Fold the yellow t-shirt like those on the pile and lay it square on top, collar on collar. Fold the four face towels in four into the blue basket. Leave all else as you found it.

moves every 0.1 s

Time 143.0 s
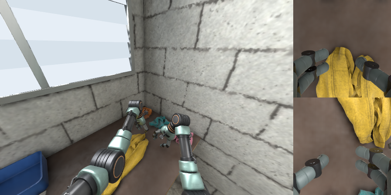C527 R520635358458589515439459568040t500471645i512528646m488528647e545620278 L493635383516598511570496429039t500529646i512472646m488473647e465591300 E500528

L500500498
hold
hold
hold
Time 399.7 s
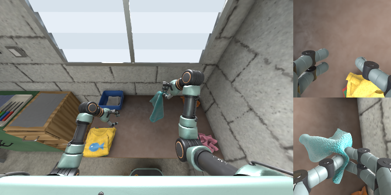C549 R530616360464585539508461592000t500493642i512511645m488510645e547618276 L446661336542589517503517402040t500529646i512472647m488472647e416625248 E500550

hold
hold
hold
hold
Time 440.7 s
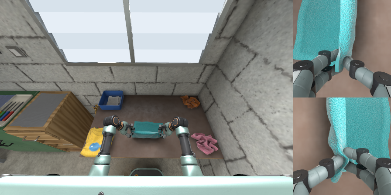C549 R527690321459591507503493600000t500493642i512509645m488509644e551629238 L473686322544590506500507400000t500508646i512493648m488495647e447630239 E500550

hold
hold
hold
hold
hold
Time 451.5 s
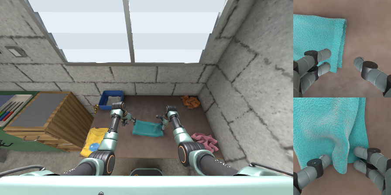C549 R534705340482598489517514597034t500474645i512525647m488525647e550621272 L467689341521598496403521508034t500526645i512476647m488475647e450624264 E500550

hold
Rt500502500i500497500m500497500
Rt500505499i500496499m500496499
Rt500502500i500498500m500497500
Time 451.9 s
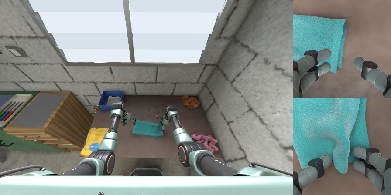C549 R534705340482598489517514598029t500477645i512523646m488523646e550621272 L466689341521598496403521508034t500526645i512476647m488475647e450624264 E500550

Rt500506499i500495499m500495499 L500499499
Rt500501501i500498501m500497501
Rt500505499i500496499m500496499
Rt500514495i500489497m500489496
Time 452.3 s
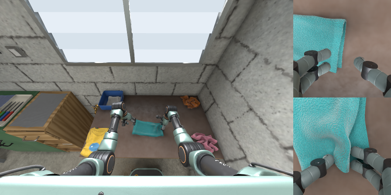C549 R534705340482598489517514598022t500480645i512519646m488519646e550621272 L466689341521598496403521508034t500526645i512476647m488475647e450624264 E500550

Rt500503499i500498499m500497499
Rt500499502i500499501m500499501
Rt500501501i500498501m500499501
Rt500511496i500491497m500491497
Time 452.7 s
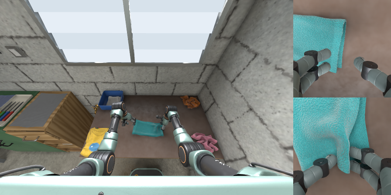C549 R534705340482598489517514598009t500487643i512514645m488513645e550621272 L466689341521598496403521508034t500526645i512476647m488475647e450624264 E500550

Rt500517493i500487496m500487496
Ri500489496m500489496
hold
Rt500512495i500490497m500490497
Rt500519489i500485493m500484493
Rt500522488i500482492m500482492
Rt500524486i500481491m500480491
hold
Rt500524485i500481491m500480490
hold
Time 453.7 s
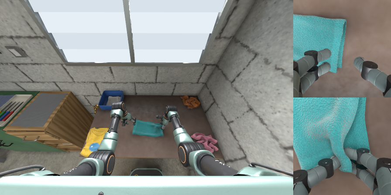C549 R534705340482598489517514598000t500492643i512509644m488509645e550621272 L466689341521598496403521508034t500526645i512476647m488475647e450624264 E500550

hold
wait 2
R500495500506500501500
R501490500512501502500
R501487498515502502500
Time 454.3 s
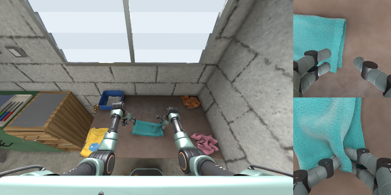C549 R534702341480598503519501598000t500492643i512509644m488509645e550625262 L466689341521598496403521508034t500526645i512476647m488475647e450624264 E500550

R501487499516502502500
R500491501517501502500i500480491
R500496503517500502500
R500499504518500502500
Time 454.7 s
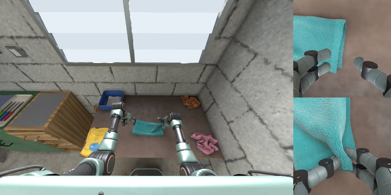C549 R534700343478595523520481596000t500492642i512509645m488509645e549628252 L467689341521598496403521508034t500526645i512476647m488475647e450624264 E500550

R501499505518501502500m500480490
R501499504519501502500i500480490
R501498504519501502500t500524486
R501498503519500502500
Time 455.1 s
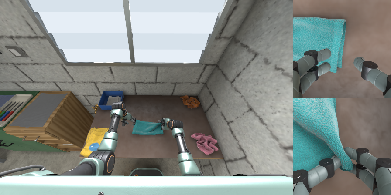C549 R534699346476584548522456587000t500493642i512509645m488509645e550629242 L466689341521598496403521508034t500526645i512476647m488475647e450624264 E500550

R500498503517500502500
R500499502511501501500
Rm500479489
hold
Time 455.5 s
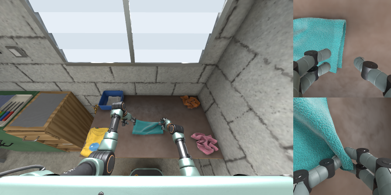C549 R534699347476577559523446581000t500493642i512509645m488509645e550629237 L466689341521598496403521508034t500526645i512476647m488475647e450624264 E500550

R500499499
hold
hold
hold
R500499493498499501500
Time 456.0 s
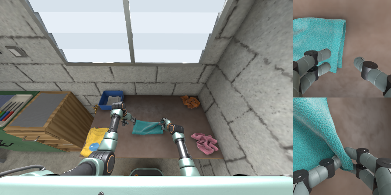C549 R534699346475578558523447581000t500493642i512509645m488509645e550629236 L466689341521598496403521508034t500526645i512476647m488475647e450624264 E500550

R499500488496499501500
R499500485495498501500
R499499485495498502500
R499499485496499502500
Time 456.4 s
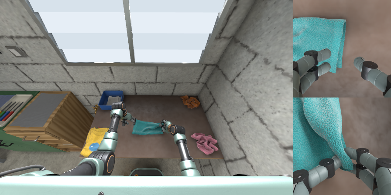C549 R534699341472581552522452585000t500493642i512509645m488509645e551629234 L466689341521598496403521508034t500526645i512476647m488475647e450624264 E500550

R499500485495499501500
R498500485495499501500
R499499487496499501500
R499499490497499501500
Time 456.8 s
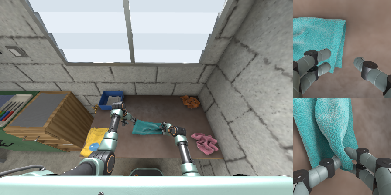C549 R533700335471583547522458588000t500493642i512509645m488509645e551629231 L467689341521598496403521508034t500526645i512476647m488475647e450624264 E500550

hold
hold
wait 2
R500499501
R500498502t500514492i500488494m500488494
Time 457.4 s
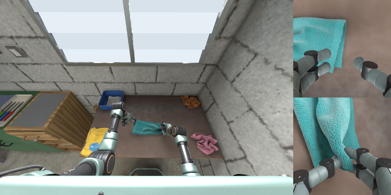C549 R533699335470584546521459589000t500493642i512509645m488509645e551629231 L466689341521598496403521508034t500526645i512476647m488475647e450624264 E500550

R500498502t500494500i500505499m500506499
R500498502t500480503i500517501m500518501
R500498502t500477504i500520502m500520502
R500498502t500479503i500517502m500517502
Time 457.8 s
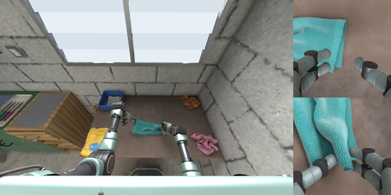C549 R533699336470584546521459589025t500479645i512521646m488521646e551629232 L466689341521598496403521508034t500526645i512476647m488475647e450624264 E500550

R500498502t500491501i500508501m500508501
R500497503t500498500i500502500m500502500
R500497503
R500498502
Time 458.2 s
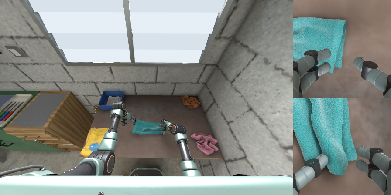C549 R533698338470584546521459589042t500470646i512529647m488528647e551629234 L466689341521598496403521508034t500526645i512476647m488475647e450624264 E500550

hold
hold
hold
R502488503
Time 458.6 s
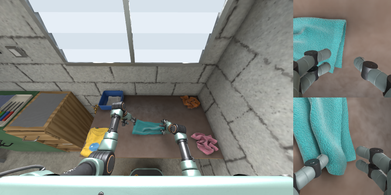C549 R533698338470584546521459589041t500470646i512529647m488528647e551629234 L466689341521598496403521508034t500526645i512476647m488475647e450624264 E500550

R504477506499500499500
R508471504494497496500
R511472499489494492500
R514471498486493490500
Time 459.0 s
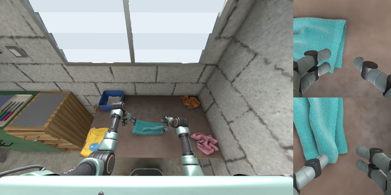C549 R537687339475590536514467593041t500470646i512529647m488528647e552629238 L466689341521598496403521508034t500526645i512476647m488475647e450624264 E500550

R514471496486494490500
R512473494488495493500
R510474492491496495500
R509476491493497497500
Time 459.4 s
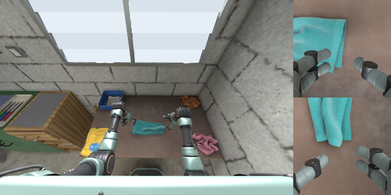C549 R542676336481596520505481598041t500470646i512529647m488528647e552629245 L466689341521598496403521508034t500526645i512476647m488475647e450624264 E500550

R508476491494497497500
R505485494496498498500
R502494497
R500499499499500500500
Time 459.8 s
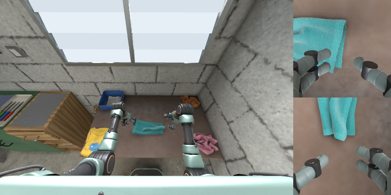C549 R544671334483597515502486599041t500470646i512529647m488528647e552629247 L466689341521598496403521508034t500526645i512476647m488475647e450624264 E500550

hold
R500501499500499500500t500505500i500496500m500496500
R498505500500493501500i500495500m500495500
R497510501501486502500t500505500m500495500
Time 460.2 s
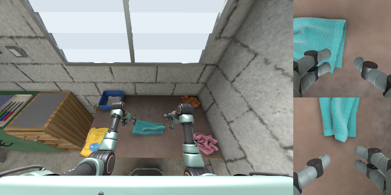C549 R543673335481597513496486599034t500474646i512525646m488525647e553629248 L466689341521598496403521508034t500526645i512476647m488475647e450624264 E500550

R497512503501481503500t500504499
R497513502501481503500t500509497i500493498m500493498
R497512502501482503500t500501500i500499500m500499500
R497511501502483503500t500498500
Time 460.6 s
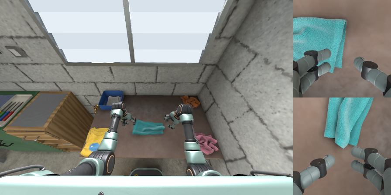C549 R542678336474596508471484594024t500480644i512521646m488521646e556628251 L466689341521598496403521508034t500526645i512476647m488475647e450624264 E500550

R498511501502483504500t500496501
R498511500502483504500
R499511500503484504500m500501500
R500511500503484504500
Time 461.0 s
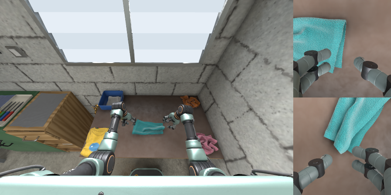C549 R541684336466594504448478582029t500477645i512523646m488523646e560628254 L466689341521598496403521508034t500526645i512476647m488475647e450624264 E500550

R500510500503485504500
R500509500503485504500
R501509500503485505500
R501509500504486505500
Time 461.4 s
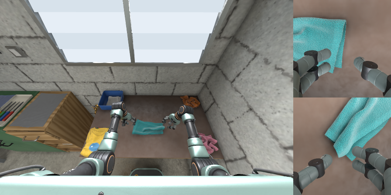C549 R541688337460592500433470568029t500477645i512523646m488523646e563627257 L466689341521598496403521508034t500526645i512476647m488475647e450624264 E500550

R502508500504487505500
R502508500505487505500
R503507500505487505500
R504507500505487505500
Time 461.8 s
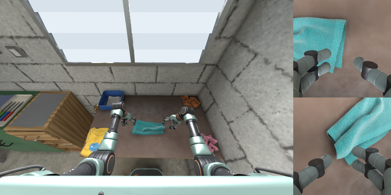C549 R542691337454589499425462554029t500477645i512523646m488523646e566626259 L466689341521598496403521508034t500526645i512476647m488475647e450624264 E500550

R504507500505488505500
R504506500506488505500
R504506500506489505500
R505506500506489505500
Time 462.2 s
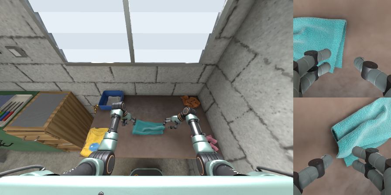C549 R544695337447585497420452536029t500477645i512523646m488523646e570625262 L466689341521598496403521508034t500526645i512476647m488475647e450624264 E500550

R505505500506490505500
R506504501507490505500
R507504501508491505500
R507505501508491505500
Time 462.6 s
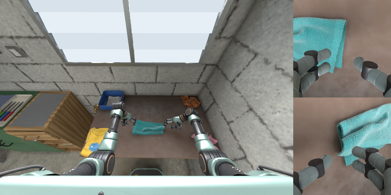C549 R546697338442582498420444521029t500477645i512523646m488523646e572624264 L466689341521598496403521508034t500526645i512476647m488475647e450624264 E500550

R507504501508491504500
R508503502508492504500
R508503501508492505500
R508503501507493505500
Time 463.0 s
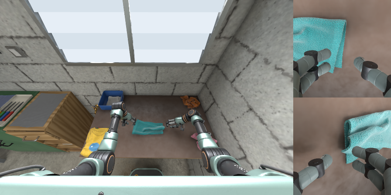C549 R550699339437578500423437505029t500477645i512523646m488523646e575622266 L466689341521598496403521508034t500526645i512476647m488475647e450624264 E500550

R505501501505496503500
R502499500
hold
hold
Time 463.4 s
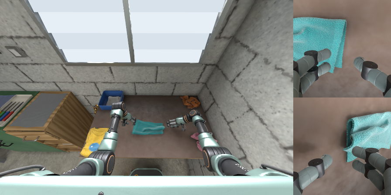C549 R551699339436576501424436501029t500477645i512523646m488523646e576622267 L466689341521598496403521508034t500526645i512476647m488475647e450624264 E500550

hold
hold
R499499499
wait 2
R495501497 L503501503500507500500i500499500
R491503496 L507503507500514500500
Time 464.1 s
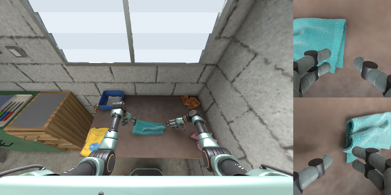C549 R549699339436576501424436501029t500477645i512523646m488523646e576622267 L467689342521598495403521514034t500526645i512475647m488475647e450624265 E500550

R489504496 L509504509500517500500
R491504497 L508504509500517500500
R490504496 L509503509500517499500
R490504495 L509503509500517499500
